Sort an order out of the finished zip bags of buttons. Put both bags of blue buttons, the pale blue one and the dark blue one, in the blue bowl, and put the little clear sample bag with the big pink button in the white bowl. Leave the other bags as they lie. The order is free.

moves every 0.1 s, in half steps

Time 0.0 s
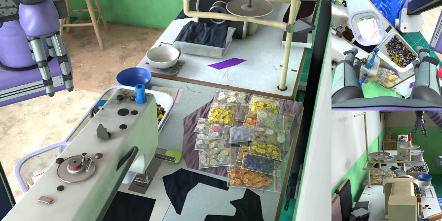C537 R438614441500600500459500591126t518426647i518574647m482574647r482426647e460544521

hold
R510502506498496501500t500506500i500494500m500494500r500506500
R525504515495490503500t500512500i500489500m500489500r500511500
R544508527490484503500t500511500i500489500m500489500r500511500
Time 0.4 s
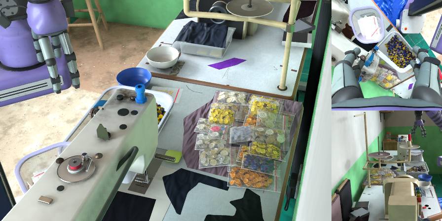C537 R441614442499600498456501590118t518433647i518567647m482567647r482433647e461545524

R562510538487476505500t500509499i500490499m500490499r500510499
R575512544484472508500t500506500i500489500m500489500r500511500
R578514544484472508500t500505500i500489500m500489500r500511500
R575516544484472508500t500505500i500488500m500488500r500512500
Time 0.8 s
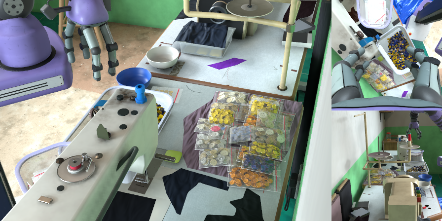C537 R458617452495599484436509577091t518444647i518552647m482552647r482448647e463551543

R574518542484470508500t500507500i500489500m500489500r500511500
R575522539485470506500t500508500i500489500m500489500r500511500
R573530536485470506500t500508500i500488500m500488500r500512500e502542562
R572536531485470506500t500509500i500488500m500488500r500512500
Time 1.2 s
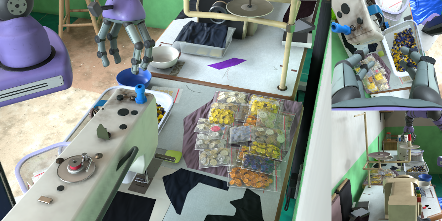C537 R475623460494596471420513558067t518454647i518537647m482537647r482463647e464559559

R571540530485470506500t500509500i500488500m500488500r500512500
R571546525487470505500t500509500i500488500m500488500r500512500
R569552522487470505500t500511500i500494500m500494500r500506500
R568556520487470505500t500512500i500496500m500496500r500504500
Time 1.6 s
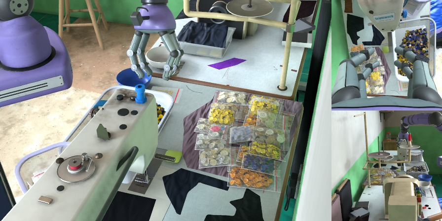C537 R491634465497592460408513537043t518467647i518526647m482526647r482474647e465568567

R569560517487468505500
R567564514487468505500t500507498i500486496m500486496r500514496e511546519
R564568510489468504500t500502500i500499500m500499500r500501500e514548515
R564570510489468504500t500505499i500495499m500495499r500505499
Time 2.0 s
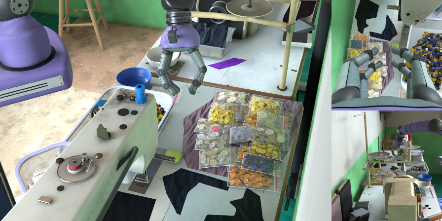C537 R506649468504588452401511512029t518475646i518520646m482520646r482480646e468578571

R564570510489470504500t500501501i500506502m500506502r500494502
R564570510489470504500i500504501m500504501r500496501
R564570510487468505500
R555562509489472504500
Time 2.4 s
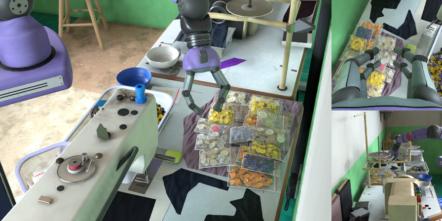C537 R521665470512583446401506488031t518476647i518523647m482523647r482477647e471589572

R542546508492480502500
R525526503497488502500
R510510501500494500500
hold
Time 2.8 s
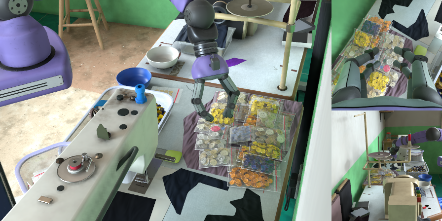C537 R526669471515582445402504479032t518476647i518523647m482523647r482476647e472593571

hold
hold
Re500488496
Re500456481
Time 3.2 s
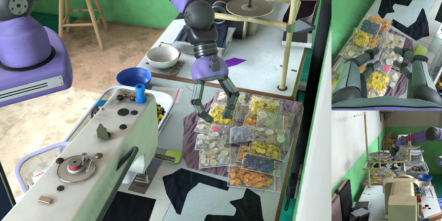C537 R526670470515582445402504479032t518476647i518523647m482524647r482476647e472592571

Re500434469
R497496499e498434466
Re498444466
Re498452466
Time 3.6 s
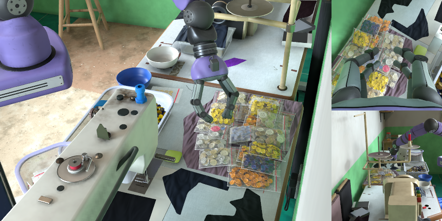C537 R525670470515582445402504480032t518476647i518524647m482524647r482476647e472579564

Re498456466
Re498462466
Re498468469
Re499472470
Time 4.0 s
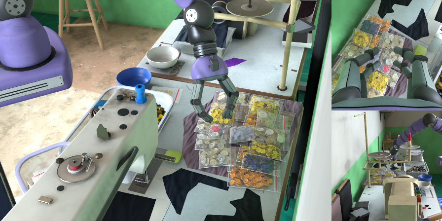C537 R525670470515582445402504480032t518476647i518524647m482524647r482476647e472570556

Re498480478
R500500500
hold
hold
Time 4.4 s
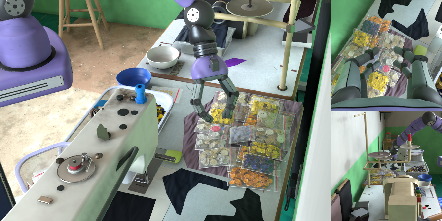C537 R526670470515582445402504480032t518476647i518524647m482524647r482476647e471568554

R504530495
R509558492
R508554493500502500500
R501532497
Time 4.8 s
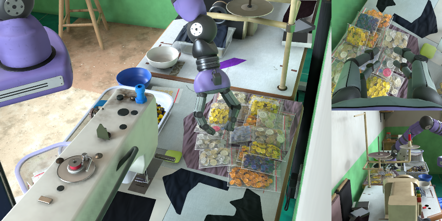C537 R527680469515582445402504481032t518476647i518524647m482524647r482476647e475574552

R498518501
R500512500
hold
hold
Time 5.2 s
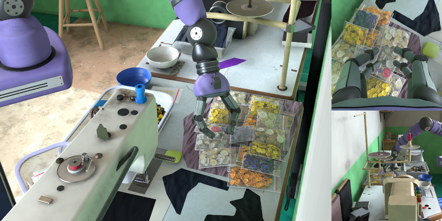C537 R527682469515582445402504481032t518476647i518524647m482523647r482476647e476577552

Rt500503500i500497500m500497500r500503500
Rt500506500i500495500m500495500r500505500
Ri500495500m500495500r500505500
Rt500505500i500495500m500495500r500505500
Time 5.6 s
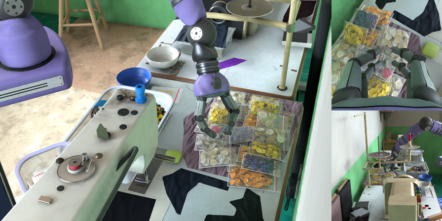C537 R527682469515582445402504481022t518481647i518519647m482519647r482481647e476576552

Rt500505500i500495500m500495500r500505500
Rt500505500i500495500m500495500r500505500
Rt500505500i500495500m500495500r500505500
Rt500505500i500495500m500495500r500505500
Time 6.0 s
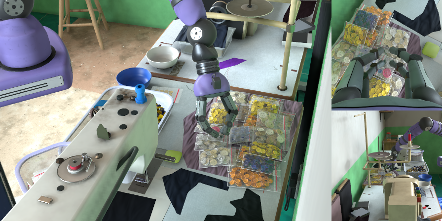C537 R527682469515582445402504481009t518488647i518513647m482513647r482487647e476576552

Rt500505500i500494500m500495500r500506500
Rt500505500i500494500m500495500r500506500
Rt500505500i500494500m500495500r500506500
Rt500505500i500494500m500494500r500506500
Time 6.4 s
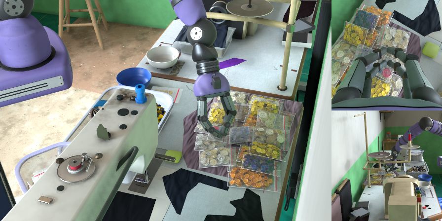C537 R527682469515582445402504481000t518493647i518508647m482508647r482493647e476576552

Rt500506500i500494500m500494500r500506500
Rt500506499i500493499m500493499r500507499
Rt500505498i500493497m500494497r500507497
Rt500508496i500487494m500489495r500512495
hold
Rt500508496m500489495r500511495
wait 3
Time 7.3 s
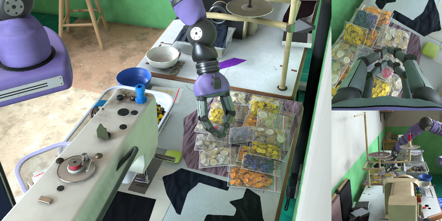C537 R527682469515582445402504480000t518495648i518506648m482506648r482495648e476576552

hold
hold
hold
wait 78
R500492500
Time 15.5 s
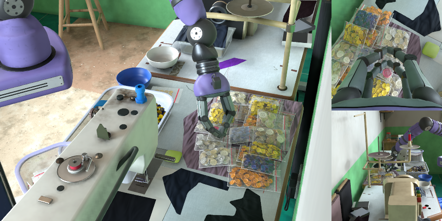C537 R527682469515582445402504481000t518495648i518506648m482506648r482495648e476576552

R500486500t500508497i500488495
Rt500501498i500495497m500496497r500504497
Rt500490499i500508498m500508498r500491498
Rt500484499i500517498m500516499r500482499
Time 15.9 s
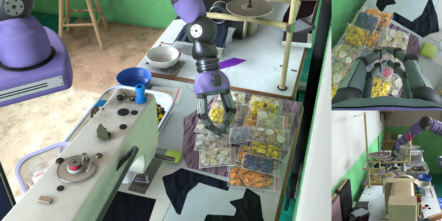C537 R527680469515582445402504480000t518492647i518507647m482508647r482493647e476575552

Rt500484500m500516500r500483500
Ri500511500r500488500
hold
Ri500502500
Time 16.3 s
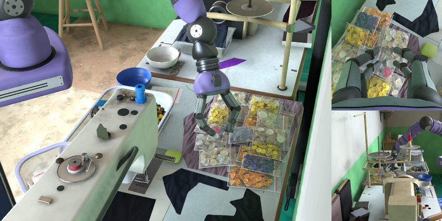C537 R527680469515582445402504480031t518476647i518523646m482523647r482476646e476575552

hold
R500506500
R500514500
R500514500
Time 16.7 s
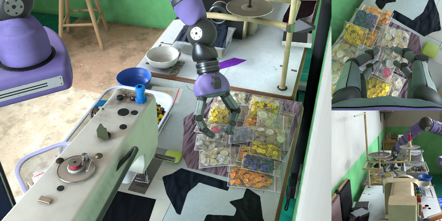C537 R527682469515582445402504481031t518476647i518524646m482524647r482476646e476577552

R500508500
hold
hold
Rt500504500i500498500m500497500r500503500
Rt500506500i500495500m500495500r500505500
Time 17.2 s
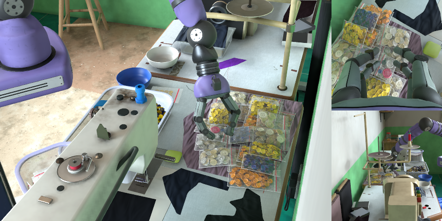C537 R527683469515582445402504481030t518477647i518523646m482523647r482476646e477577552

Rt500506500m500495500
Rt500506500i500495500m500495500r500505500
Rt500506500i500495500m500495500r500505500
Rt500506500i500495500m500495500r500505500
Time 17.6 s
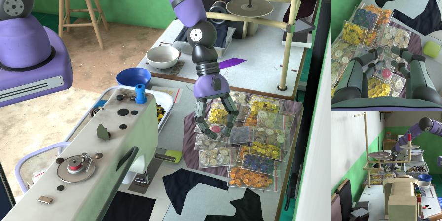C537 R527683469515582445402504481018t518484647i518518646m482518647r482482646e477577552

Rt500506500i500495500m500494500r500505500
Rt500506500i500495500m500494500r500505500
Rt500506500i500495500m500494500r500505500
Rt500506500i500495500m500494500r500505500
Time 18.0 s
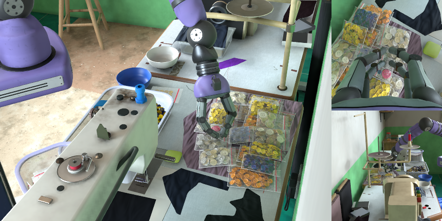C537 R527683469515582445402504480002t518493647i518512647m482511647r482488647e477577552

Rt500506500i500495500m500494500r500505500
Rt500505500i500495500m500493499r500506500
Rt500504499i500494499m500493499r500506499
Ri500493499m500492499r500507499
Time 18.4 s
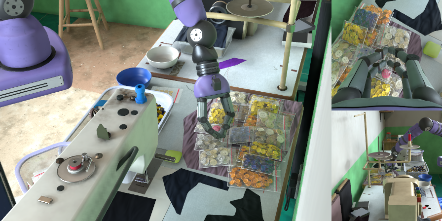C537 R527683469515582445402504480000t518497648i518510648m482507648r482491648e477577552

Ri500492499m500496499r500509499
Ri500491499r500504498
Rt500506498i500493497m500490496r500508496
Rt500509496i500489494m500486494r500512494
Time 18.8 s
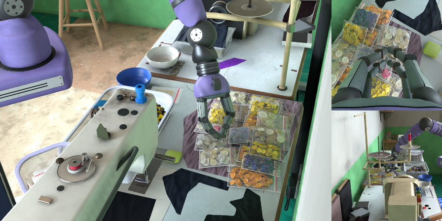C537 R527683469515582445402504480000t518496648i518508649m482508649r482491649e477577552

hold
hold
hold
hold
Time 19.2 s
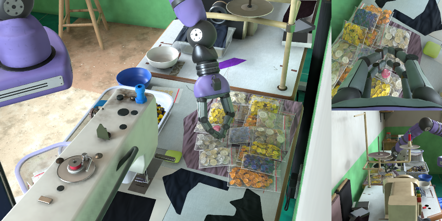C537 R527683469515582445402504481000t518497648i518508648m482507649r482490649e477577552

hold
hold
hold
hold
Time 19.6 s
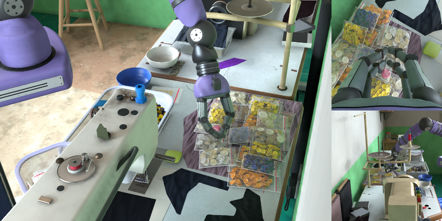C537 R527683469515582445402504481000t518497648i518508648m482507649r482490649e477577552

hold
hold
hold
R500496500
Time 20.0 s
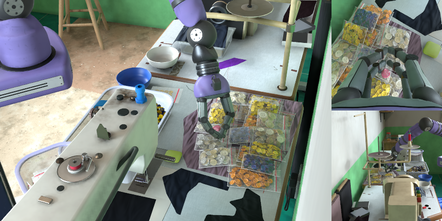C537 R527683469515582445402504481000t518497648i518508648m482507649r482490649e477577552

R500492500
R499486498
R499478498
R500462500e488472500
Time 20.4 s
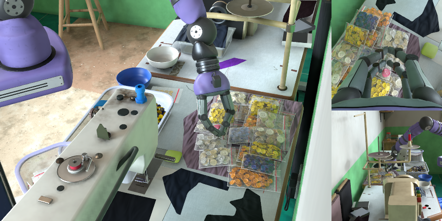C537 R527680469515582445402504480000t518497648i518508648m482507649r482490649e476575552

R498454501e484464500
R498470501
R500490500
hold
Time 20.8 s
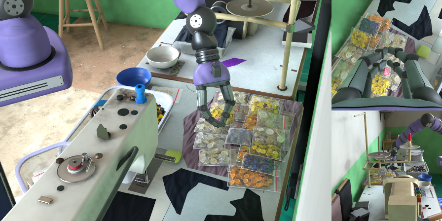C537 R527673469515582445402504480000t518497648i518508648m482507649r482491648e474570552

hold
hold
hold
hold
